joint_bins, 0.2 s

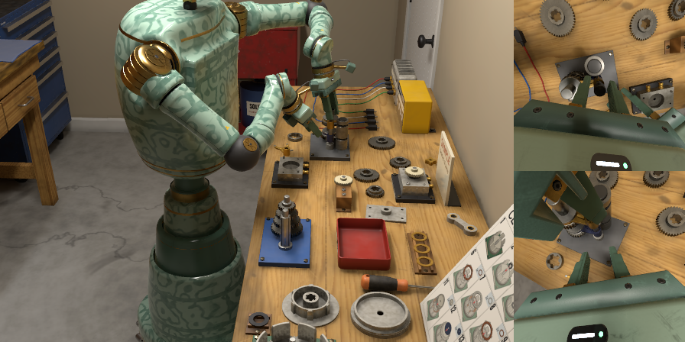R joints 55 1 -80 108 57 -97 72, 356 163 94, 36 49 -80, 80 -60 -1, 36. L joints 90 58 -95 132 97 -96 98, 399 216 135, 25 -3 -97, -13 -99 0, 32. Torso joints 383. Base. Camera 891 -1459 893, -36 80 -48, 92 40 -2

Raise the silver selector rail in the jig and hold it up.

128 128 128 128 128 128 128 84 128 128 128 128 128 128 129 0 128 128 128 128
